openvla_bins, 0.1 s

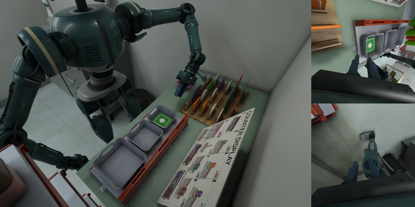R -415 386 965, 26 39 88, -72 -54 45, 30. L 124 -49 821, -42 86 28, -70 -11 -70, 24. Base. Camera 1509, -3 -70 -71

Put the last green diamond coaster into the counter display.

128 128 128 128 128 128 69 137 123 132 129 143 132 55 128 128 128
